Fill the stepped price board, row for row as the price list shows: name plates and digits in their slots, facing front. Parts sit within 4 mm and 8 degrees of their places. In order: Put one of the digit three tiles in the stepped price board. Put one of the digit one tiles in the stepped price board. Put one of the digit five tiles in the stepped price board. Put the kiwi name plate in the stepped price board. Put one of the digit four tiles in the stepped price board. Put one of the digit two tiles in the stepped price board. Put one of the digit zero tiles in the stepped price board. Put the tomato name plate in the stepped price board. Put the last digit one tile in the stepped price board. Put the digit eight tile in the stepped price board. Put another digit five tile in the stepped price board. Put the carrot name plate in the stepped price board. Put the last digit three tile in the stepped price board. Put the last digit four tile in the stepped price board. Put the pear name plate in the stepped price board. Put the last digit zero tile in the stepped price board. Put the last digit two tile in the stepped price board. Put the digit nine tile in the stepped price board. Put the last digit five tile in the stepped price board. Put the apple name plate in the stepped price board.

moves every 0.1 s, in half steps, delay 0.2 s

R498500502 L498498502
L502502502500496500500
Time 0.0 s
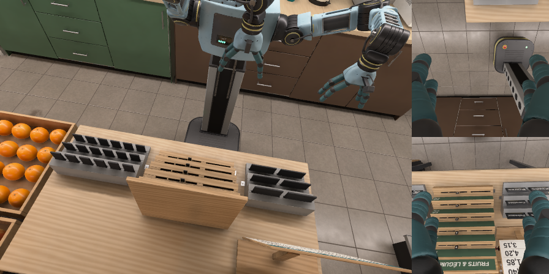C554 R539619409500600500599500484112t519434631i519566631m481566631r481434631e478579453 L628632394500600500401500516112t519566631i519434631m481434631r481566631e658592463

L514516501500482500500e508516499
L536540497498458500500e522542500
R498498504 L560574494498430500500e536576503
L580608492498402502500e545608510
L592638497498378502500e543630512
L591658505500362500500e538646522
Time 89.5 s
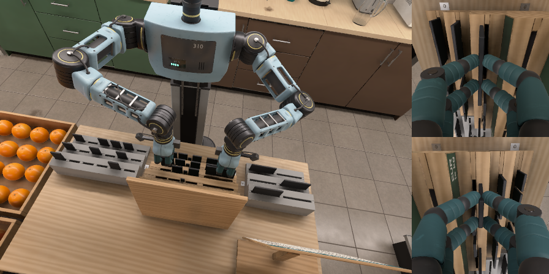C554 R479684356500600500514500599000t519493631i519510631m481508631r481492631e412617391 L532684348495600501486500401000t519509630i519492630m481492631r481508631e594645394

hold
hold
R496500502
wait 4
R498498500 L500498500500500502500
R498500496 L500498496500498506500t500491496i500516492r500480489
R496500490502498498500 L500500494500498508500
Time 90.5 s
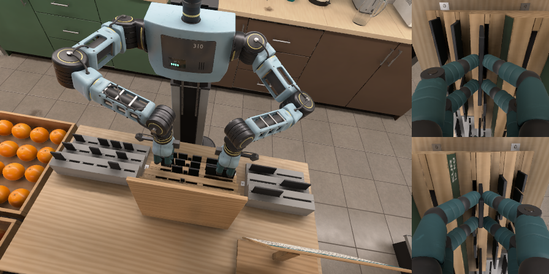C554 R479684356500600500514500599000t519493631i519510631m481508631r481492631e412617391 L532684349495600501486500401000t519509630i519492630m481492631r481508631e594645394

R496502488 L500502492500498510500
R496504488 L500502492500498510500
R498508492 L500496494500498508500
R498510496500498500500 L500492496500498506500
R498512500 L500496498
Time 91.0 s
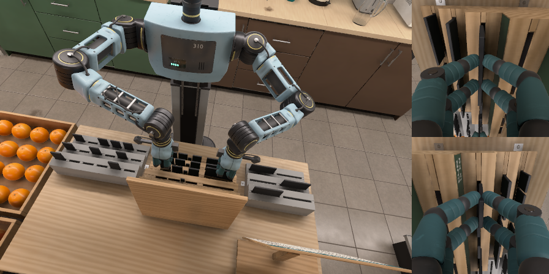C554 R478685354501600501513499599000t519493631i519510631m481508631r481492631e412618391 L532684347489599501487500401001t519509630i519492630m481492631r481508631e595646395

R498514502 L500502500
R498514502500500500500 L500508502
R500514502 L500510502
R500512502 L502510502
R500512504 L504508502
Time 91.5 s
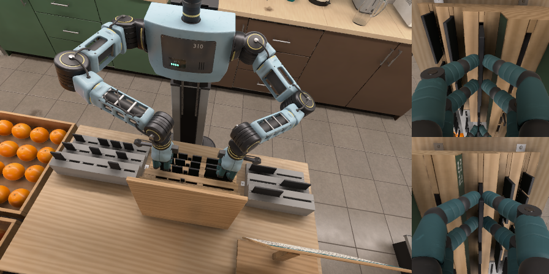C554 R478688353501600501512499599000t519493631i519510631m481508631r481492631e412619391 L532685346487599501488500401001t519509630i519492630m481492631r481508631e595646395

R498512504 L502508502500500498500
R498510504 L498508502500500494500
L494510504500500492500
R498504502 L492510504498500492500
L494512504498500494500
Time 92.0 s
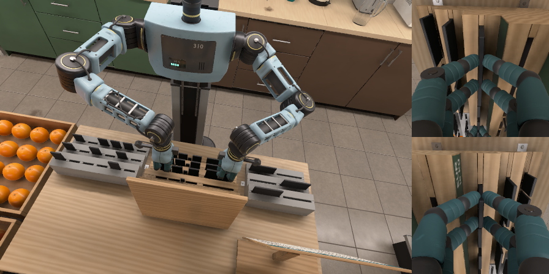C554 R478690353501600501512499599000t519493631i519510631m481508631r481492631e413620390 L533686346488599501488500401001t519509630i519492630m481492631r481508631e595646395

Rt500512495i500480490r500518490 L496512502
hold
L498504502
hold
hold
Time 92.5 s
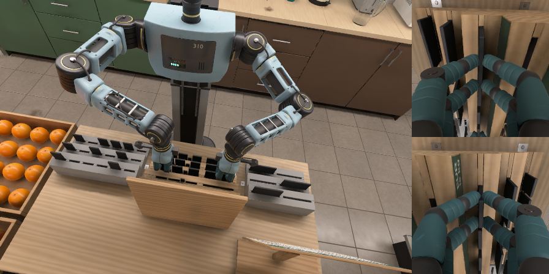C554 R478691353501600501512499599000t519493631i519509631m481508631r481492630e413621390 L532689346492600501488500401001t519509630i519492630m481492631r481508631e594647395

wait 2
R498500502t500508497i500486494m500487494r500513494 L498500502t500494497i500511495m500514493r500485492
R498502502t500502499i500496498m500496498r500504498 L498502502t500498499i500503499m500504498r500496498
R500500504t500499500i500501500m500501500r500499500 L500500504t500501500i500499500m500499500r500501500
R500494504t500497500i500503500m500503500r500497500 L500494504t500503500i500497500m500497500r500503500
R500482504t500494500i500505500m500505500r500495500 L500484504t500505500i500494500m500494500r500506500
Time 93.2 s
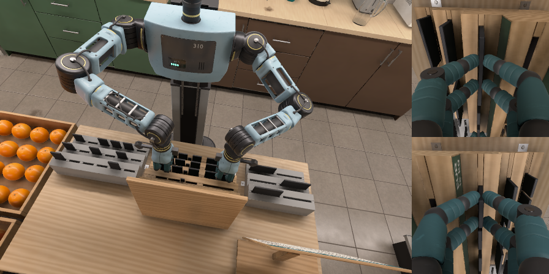C554 R478691353501600501512499599002t519492631i519510631m481509631r481491631e413621390 L532689346492600501488500401002t519510630i519492631m481491631r481509631e594647395

R498472504t500490500i500509500m500509500r500491500 L502472504t500508500i500491500m500491499r500509499
R490460508t500493500i500505500m500506500r500494500 L510460508500500498500t500505501i500493500m500494500r500506500
R476452512e476474512 L522454514i500496500
R450460523e452478523 L546466526
R422478535e426486537 L574488537500500498500
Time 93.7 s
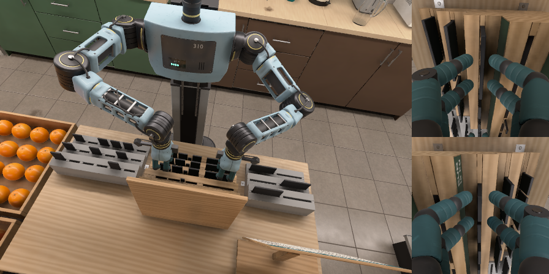C554 R478687354501600501512499599019t519483631i519518631m481517631r481483631e412619391 L533685347493600501488500401018t519518631i519483631m481483631r481517631e594646394

R398502545500502500500e411496549 L599514547500502496500
R383520551e399506563 L613532553500502494500
R375532553e401512571 L619546557
R373540555500502502500 L621552557502502494500
R375546555 L619556557500502494500
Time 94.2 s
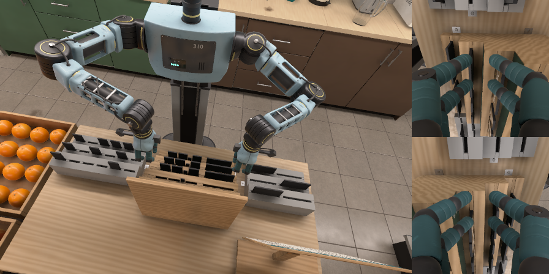C554 R461685361501600500513499599019t519482631i519518631m481518631r481483631e398616399 L550686354494600500487499401019t519518631i519482631m481483631r481518631e606643404

R379552553 L617558555500502494500
R391560549 L611560553500500494500
R406568541 L601562547500500494500
R434572531 L582560539500500494500
R462570518 L564558529
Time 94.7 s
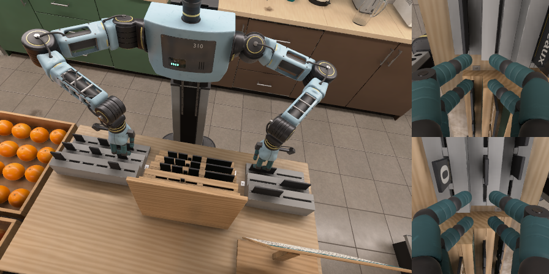C554 R437695371501600500514500599019t519482631i519518631m481518631r481483631e380621416 L573697364497600500486500401019t519518631i519482631m481483631r481518631e619634424

R482558510 L542548520
R494542504 L524538512
R498526502 L510522506
hold
R498504502
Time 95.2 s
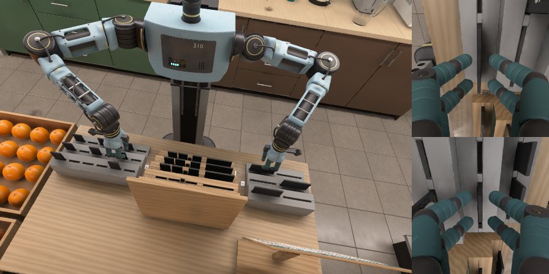C554 R430707374500600501514499599019t519482631i519518631m481518631r481483631e376626422 L584708369499600500486500401019t519518631i519482631m481483631r481518631e621630432

hold
L498500502
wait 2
R500502502498502500500t500506500i500494500m500495500r500504500
R500504502
Rt500506500m500495500r500504500e502496496
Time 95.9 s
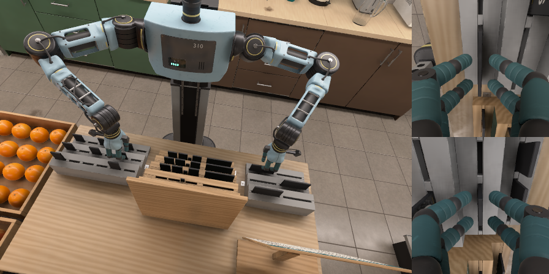C554 R430708374500600501514499599019t519482631i519518631m481517631r481483631e376627422 L584709369500600500486500401019t519518631i519482631m481483631r481518631e621630432

R500502502t500506500i500494500m500495500r500504500
Rt500506500i500494500m500495500r500504500
Rt500506500i500494500m500495500r500504500
R500488502t500501499i500499499m500495500r500504500
R500474502i500500499m500499500r500504500
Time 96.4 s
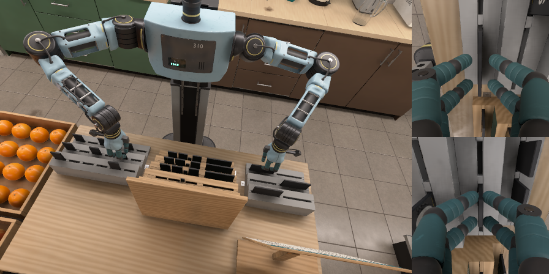C554 R430708374500600500515500599003t519491632i519510632m481510631r481489631e376626421 L584709369500600500486500401019t519518631i519482631m481483631r481518631e621630432

R506446502t500507497i500492496m500494497r500504498
R516424500t500512496i500484494m500487494r500511495
R544408496t500515494i500478490m500480490r500517491
R572404487t500514493i500477489m500480490r500518491e530464454
R600410481t500514493m500481490e553458427
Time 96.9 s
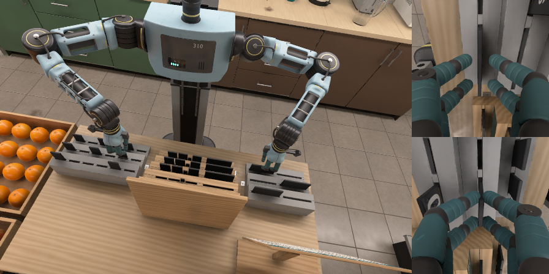C554 R432700374500600499515501599001t519493632i519510632m481508631r481491631e376624422 L584709369500600500486500401019t519518631i519482631m481483631r481518631e621630432

R616420475i500478489r500518491
R624430469
R628436463
R628442457
R627446451e611474425
